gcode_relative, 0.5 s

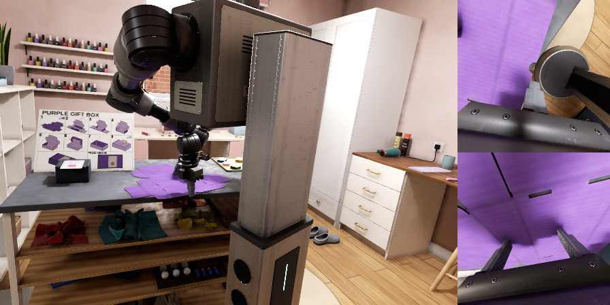R 528 -94 818, 2 45 -89, -100 4 0, 93. L 332 -23 814, 0 -14 -99, -100 -5 0, 0. Base. Camera -510 582 1238, 71 -67 -23, -67 -74 9

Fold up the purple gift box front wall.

T2 G91 G1 X3.0 Y2.7 Z9.4 A-8.0 B-0.5 C-7.8 S0.0
